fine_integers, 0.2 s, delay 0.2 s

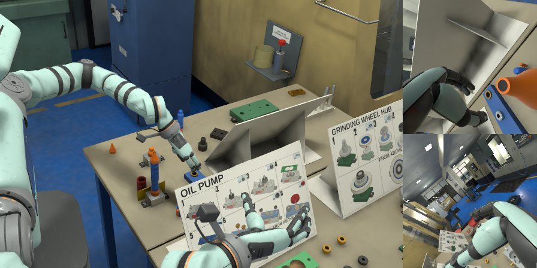R 455 -358 1327, 58 81 -7, 81 -59 -7, 81, tips 13 -10 103, 18 89 104, 3 90 105. L 499 121 1016, 35 15 -92, -36 93 1, 42, tips 13 -12 104, 20 -67 105, 6 -66 105. Base. Camera 148 -716 1788, 34 74 -59, 92 -38 6
45489,-35822,132673,-17277,-8124,-15601,8060,1261,-1034,10330,1783,8897,10428,339,8962,10528,49883,12092,101638,-4949,27094,1152,4152,1289,-1239,10445,1962,-6677,10527,554,-6624,10503,0,0,0

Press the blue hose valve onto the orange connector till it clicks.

45454,-35890,132669,-17274,-8120,-15591,8060,1258,-1031,10331,1784,8896,10429,337,8960,10529,47928,7200,98563,-11821,25080,2494,4173,1342,-1247,10453,1961,-6670,10528,492,-6697,10490,14,9,0
